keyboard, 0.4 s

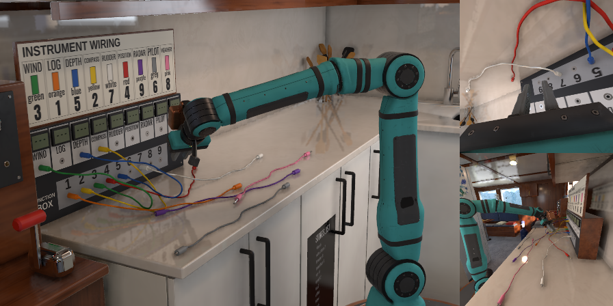R -156 432 1653, -35 64 69, -90 -1 -44, 23. Camera 541, -1 25 97, 100 2 0

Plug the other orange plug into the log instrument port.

> d32 f2 s24 e16
